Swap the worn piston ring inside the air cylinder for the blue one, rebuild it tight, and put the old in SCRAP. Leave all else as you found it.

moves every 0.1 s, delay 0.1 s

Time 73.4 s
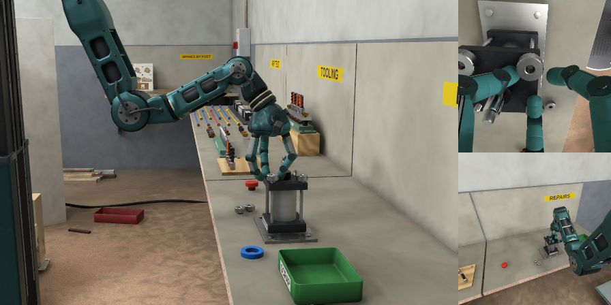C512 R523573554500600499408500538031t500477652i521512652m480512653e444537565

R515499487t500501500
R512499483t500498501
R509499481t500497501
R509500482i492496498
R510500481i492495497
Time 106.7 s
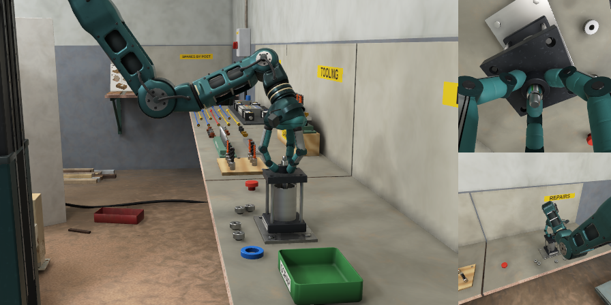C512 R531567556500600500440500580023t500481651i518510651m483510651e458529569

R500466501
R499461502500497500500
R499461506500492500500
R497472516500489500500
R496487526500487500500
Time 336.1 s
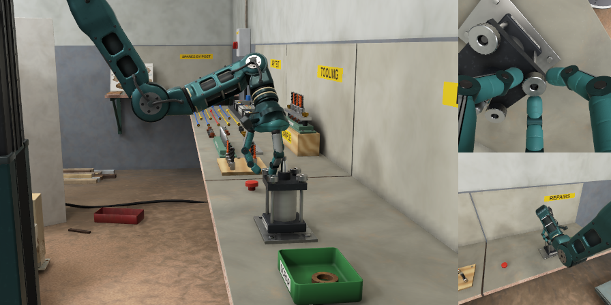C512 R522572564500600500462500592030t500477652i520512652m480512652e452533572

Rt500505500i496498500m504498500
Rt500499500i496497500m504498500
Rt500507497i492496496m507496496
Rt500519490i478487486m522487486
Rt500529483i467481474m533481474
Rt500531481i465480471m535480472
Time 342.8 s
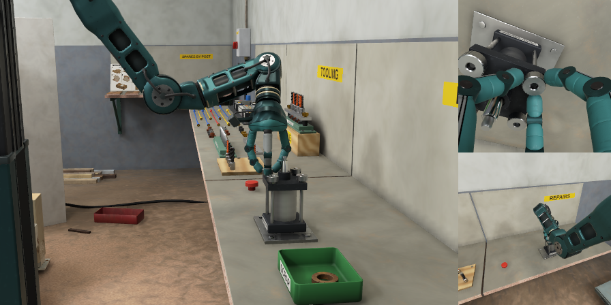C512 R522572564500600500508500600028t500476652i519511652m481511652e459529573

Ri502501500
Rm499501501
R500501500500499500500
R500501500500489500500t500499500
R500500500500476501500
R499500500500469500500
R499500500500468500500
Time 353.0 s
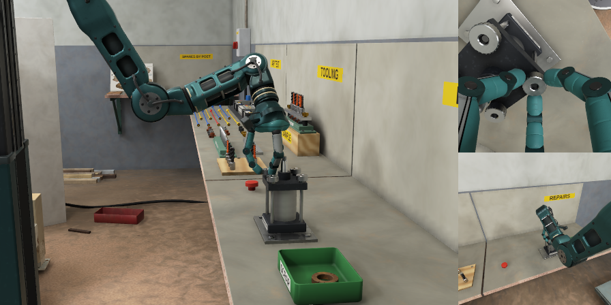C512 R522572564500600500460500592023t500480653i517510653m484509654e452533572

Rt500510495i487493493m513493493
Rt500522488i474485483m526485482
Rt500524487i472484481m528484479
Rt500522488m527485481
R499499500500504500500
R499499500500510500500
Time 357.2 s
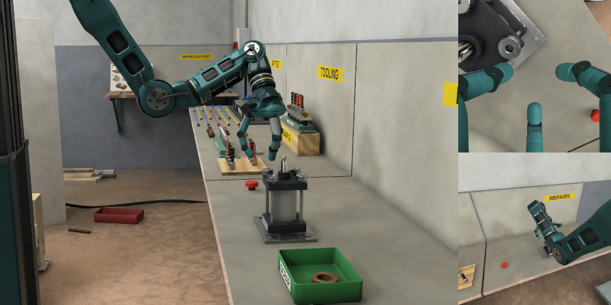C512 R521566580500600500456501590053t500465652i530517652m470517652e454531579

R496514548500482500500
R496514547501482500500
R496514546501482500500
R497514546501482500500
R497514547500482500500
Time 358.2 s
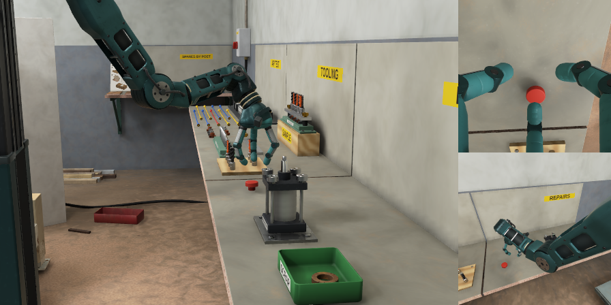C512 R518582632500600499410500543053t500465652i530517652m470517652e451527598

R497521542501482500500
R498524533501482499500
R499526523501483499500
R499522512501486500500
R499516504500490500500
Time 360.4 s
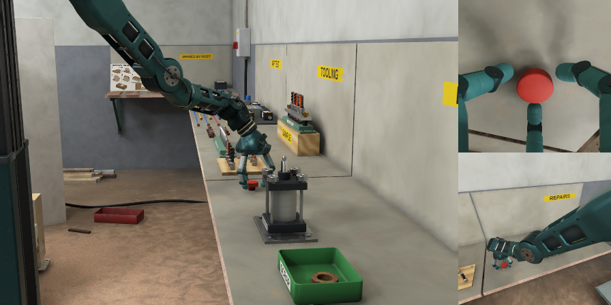C512 R517603648500600500400500508053t500465652i530517652m470517652e455519608

Rt500505500m504498500
Rt500505500i497498500m504498500
Rt500505500i497498500m504498500
Rt500505500m504498500
Rt500505500i497498500m504498500
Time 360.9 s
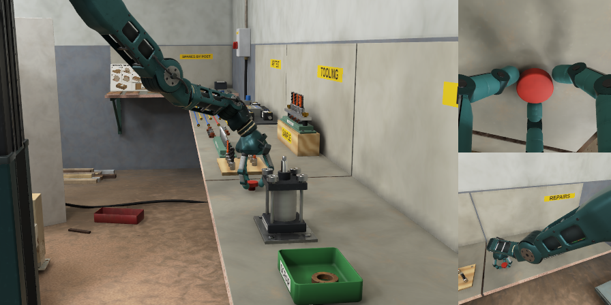C512 R517603648500600500400500508039t500474652i525515652m476514652e455519608

Rt500505500i497498500m504498500
Rt500501499i500500501m501499499
Rt500510496i488493495m513492494
Rt500520490i476486487m525486486
Rt500526486i468481479m532481479
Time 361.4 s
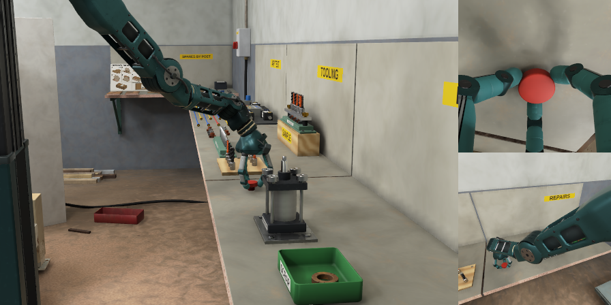C512 R517603648500600500400500508034t500477652i523513652m478513652e455519608

Ri469482480
hold
hold
R500487498500502500500
R501475493500505500500
R503467481500508500500
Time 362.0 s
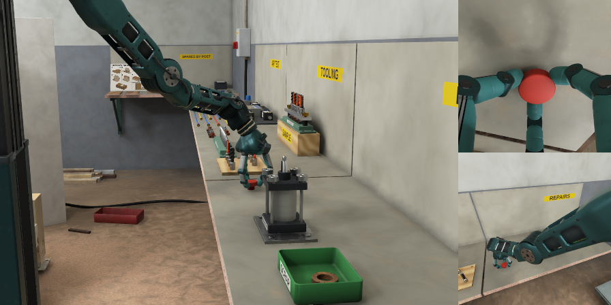C512 R517599647500600500401500510032t500478651i523513651m479512652e453522605

R505465469500510500500
R506468460500509500500
R508473455500508500500
R509477453500508501500
R509478452500509501500
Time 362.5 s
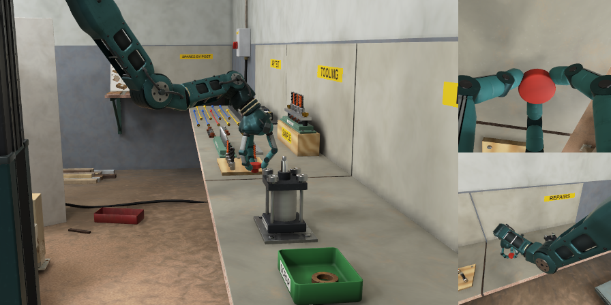C512 R520583628501600500404500526032t500478651i523513651m479512652e449530593

R509479453499509500500
R509479453499509500500
R509479452500509500500
R508479452500509500500
R508479453499508500500
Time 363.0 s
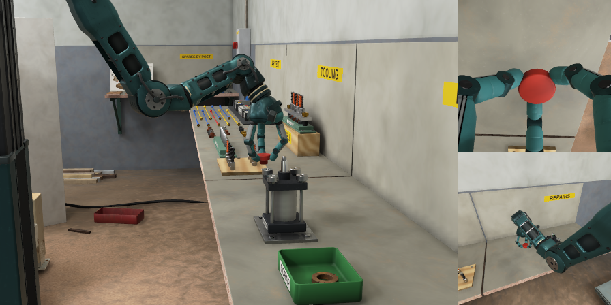C512 R524571602500600501409500542032t500478651i523513651m479512652e450532583

R508479453499508500500
R509478453499509500500
R509478452499509501500
R509479452500509501500
R509479453500509500500
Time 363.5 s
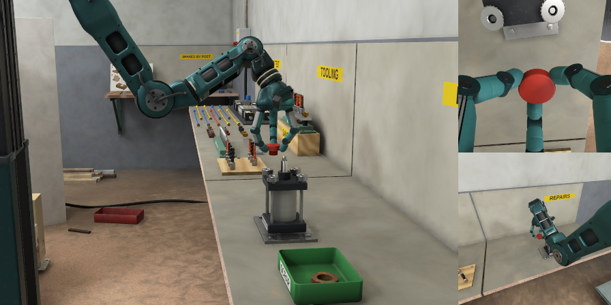C512 R528560577500600500417500556032t500478651i523513651m479512652e456530574

R508483456499508500500
R507488461499507500500
R504498473500507500500
R502506485500506500500
R501507494m531483480
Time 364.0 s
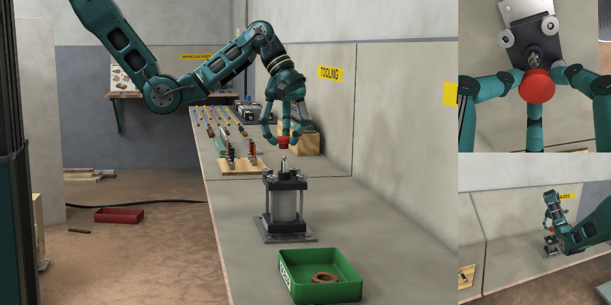C512 R531554557500600501426499567032t500478651i523513651m479512652e460528568

hold
R500501501
hold
hold
Rt500524488m531484480
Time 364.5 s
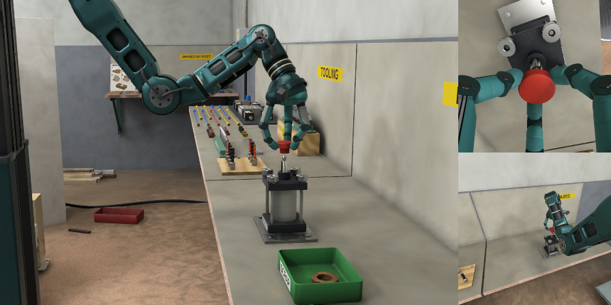C512 R531556556500600500427500568032t500478651i523513651m479512652e460528568

R500502500i469482480m531484480
R500506499m531484480
R499509499m531484480
R499510499m531484480
R500509500m531484480
R500509500m531484480
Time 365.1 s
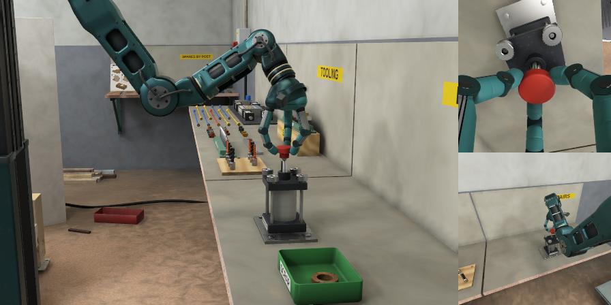C512 R531560556500600500427500568032t500478652i523513651m479512652e458529567

R500510500m531484480
R500514500m531484481
R500516500m531484481
Rt500524487i470483482
hold
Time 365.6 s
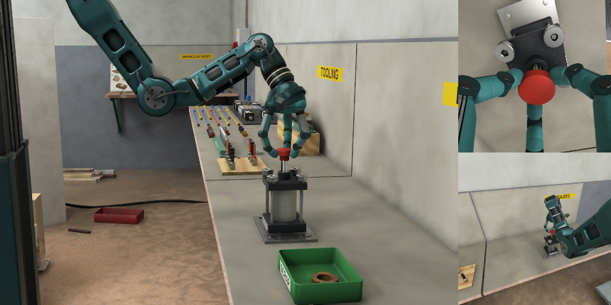C512 R531560556502600500427501568032t500478651i523513651m479512651e458529567

hold
R500509500
R500504500
R500500500
R500496500
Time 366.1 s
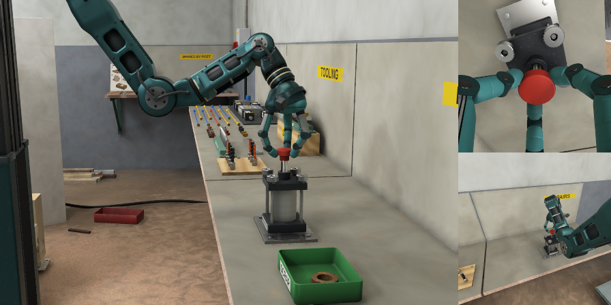C512 R531560556500600500427500568032t500478651i523513651m479512651e458529567

hold
hold
R499499500
R500501500
hold
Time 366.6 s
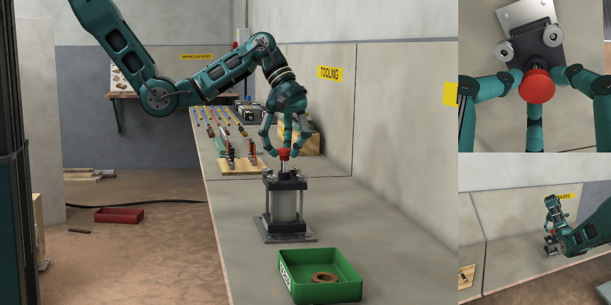C512 R531560556500600500427500568032t500478651i523513651m479512652e458529567

hold
hold
hold
R500501500
hold
R500502500
hold
hold
R500500500
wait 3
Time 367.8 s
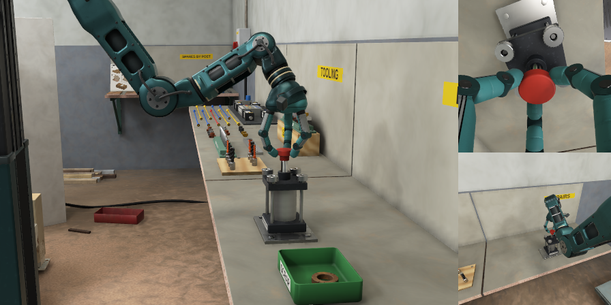C512 R531560556500600500427500568032t500478651i523513651m479512651e458529567

Rt500515494i480489491m520489490
R500501500t500503499i496498499m504498499
Rt500499500i501500500m499500500
Rt500499500i501501500m499501500
Rt500499500i501501500m499501500
Rt500498500i502501500m498501500
Rt500491500i507504500m493504500
Rt500483500i513507500m487507500
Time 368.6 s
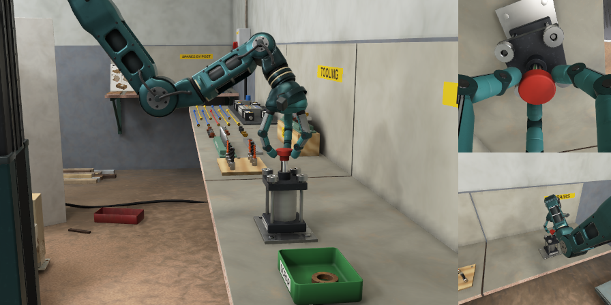C512 R531560556500600500427500568042t500473652i527516652m475515652e458529567

Rt500481500i516509500m485509500
Rt500483500i514508500m486508500
Ri508505500
Rm495503500
hold
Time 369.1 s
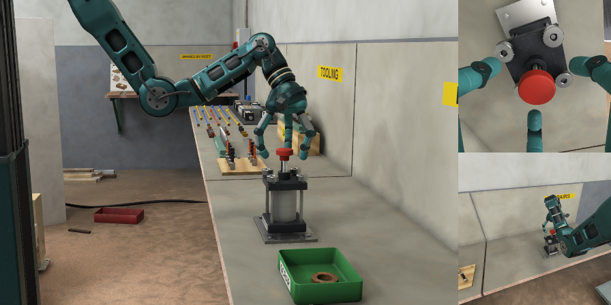C512 R531560556500600500427500568083t500451652i543525652m458524652e458529567

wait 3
R500496500
R500489500
R499480500
R497470500
R492466499
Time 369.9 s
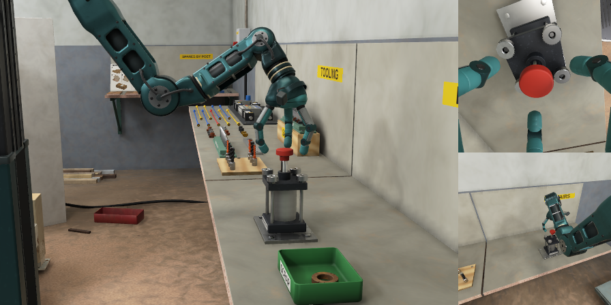C512 R531554556500600500427500568083t500450652i544525652m457525652e461528567

R483472499
R477482499
R478491499
R484497499
hold
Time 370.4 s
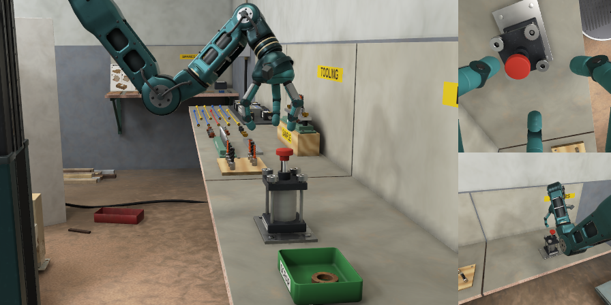C512 R522543556500600500427500568083t500450652i544525652m457525652e458529567

R498501500
hold
hold
hold
hold
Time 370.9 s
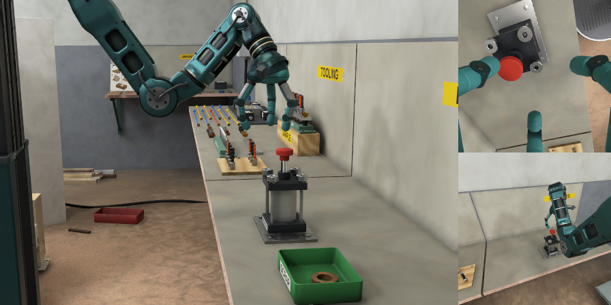C512 R521544556500600500427500568083t500450652i544525652m457525652e458529567

hold
hold
hold
hold
hold
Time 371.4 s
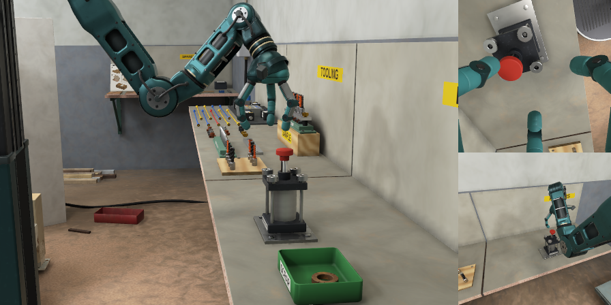C512 R521544556500600500427500568083t500450652i544525652m457525652e458529567

hold
hold
hold
hold
hold
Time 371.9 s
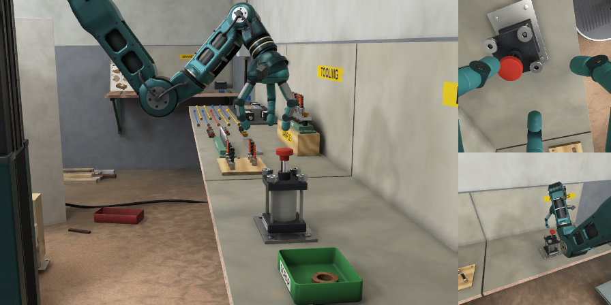C512 R521544556500600500427500568083t500450652i544525652m457525652e458529567

done
